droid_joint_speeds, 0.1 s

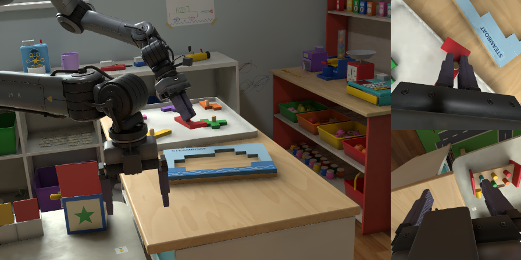R joints 29 -6 -6 63 6 -92 57, 590 -155 96, 1 4 -100, -83 -56 -3, 94. L joints -25 46 7 106 -39 -28 -129, 410 410 92, 55 -13 -82, -24 -97 0, 13. Torso joints 537. Base. Camera 1104 -900 522, -43 85 -31, 90 44 -5

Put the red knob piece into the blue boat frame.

[0.00, 0.00, 0.00, 0.00, 0.00, 0.00, 0.00, 0.00, 0.31, -0.33, -0.27, 0.13, 0.30, -0.82, 0.36, 1.00, 0.000, 0.000, 0.000, 0.00]
